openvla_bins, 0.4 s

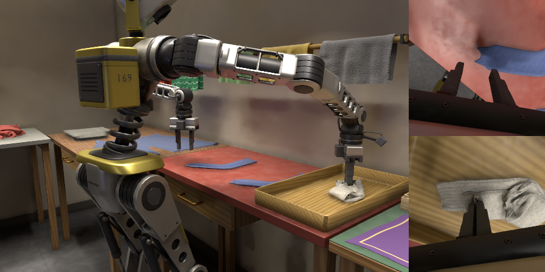R 462 141 1052, 1 98 18, -19 18 -96, 2. L -79 44 1353, 2 98 18, 94 4 -34, 45. Base. Camera 1130, -2 -98 -18

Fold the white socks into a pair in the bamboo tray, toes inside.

126 110 120 128 140 130 0 128 128 128 128 128 128 105 128 128 128
